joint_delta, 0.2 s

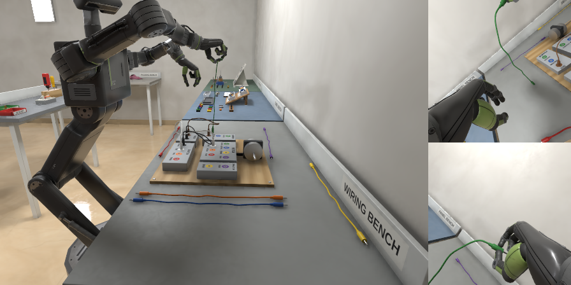R joints 115 10 -99 100 40 -58 93, 535 141 365, 49 30 -82, 75 32 57, 0, tips 18 35 106, 19 56 108, 7 45 63, -10 43 56, -22 42 51. L joints 92 91 -74 139 75 -77 50, 362 318 238, 1 0 -100, -100 1 -1, 22, tips 15 -28 125, 24 -65 126, 6 -65 125, -10 -40 66, -21 -39 59. Torso joints 418. Base. Camera 579 -1104 407, -6 94 -33, 100 7 0

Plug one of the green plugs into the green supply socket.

R469510499488536528500499t501509496i502490493m500500500r500500500l501500500 L500500500500501499500501t500500500i500500500m501500500r500500500l500500500 B500500500
